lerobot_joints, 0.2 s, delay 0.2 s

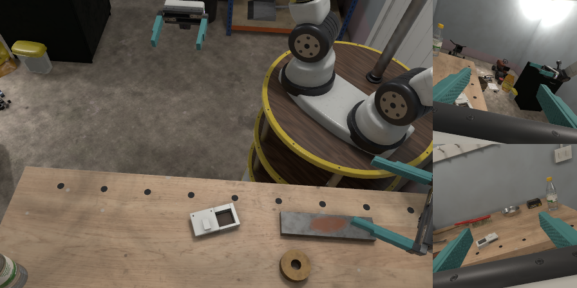R joints 71 17 6 127 70 90 31, 433 -352 248, 75 66 -7, 66 -75 -5, 110. L joints 80 18 37 118 58 91 56, 453 244 306, 36 -93 -7, -90 -36 22, 110. Camera 845 248 846, -39 -40 -83, -75 66 3
{"right_j1.pos": 71.3, "right_j2.pos": 16.6, "right_j3.pos": 5.5, "right_j4.pos": 126.6, "right_j5.pos": 70.0, "right_j6.pos": 90.5, "right_j7.pos": 31.3, "right_grip.pos": 100, "left_j1.pos": 80.2, "left_j2.pos": 17.6, "left_j3.pos": 37.4, "left_j4.pos": 118.4, "left_j5.pos": 57.8, "left_j6.pos": 91.1, "left_j7.pos": 56.1, "left_grip.pos": 100}

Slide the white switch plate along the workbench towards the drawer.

{"right_j1.pos": 71.3, "right_j2.pos": 16.5, "right_j3.pos": 5.5, "right_j4.pos": 126.6, "right_j5.pos": 69.9, "right_j6.pos": 90.5, "right_j7.pos": 31.4, "right_grip.pos": 100, "left_j1.pos": 79.0, "left_j2.pos": 15.3, "left_j3.pos": 37.7, "left_j4.pos": 121.3, "left_j5.pos": 59.9, "left_j6.pos": 87.1, "left_j7.pos": 55.5, "left_grip.pos": 100}
